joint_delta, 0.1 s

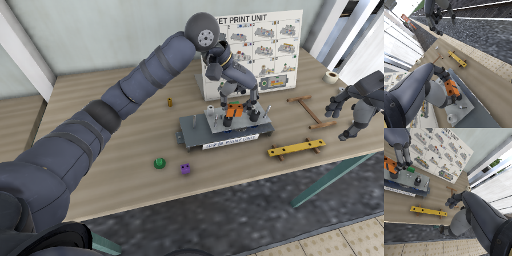R joints 85 61 -69 124 68 -82 52, 509 -199 1054, 0 0 -100, 98 17 0, 54, tips 15 12 124, 24 81 125, 6 81 125, -10 40 66, -21 39 59. L joints 62 22 -44 98 73 -89 -12, 536 37 1011, 0 0 -100, -31 95 0, 39, tips 15 -18 124, 23 -72 125, 6 -72 125, -10 -43 56, -22 -42 51. Torso joints 670. Base. Head 18 50. Camera 135 41 1378, 60 19 -77, 31 -95 1

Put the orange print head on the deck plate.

R500500500500500500500499t500500500i500500500m500500500r500500499l500500500 L508511506486460509552485t501482496i499509498m500509498r500501500l501500500
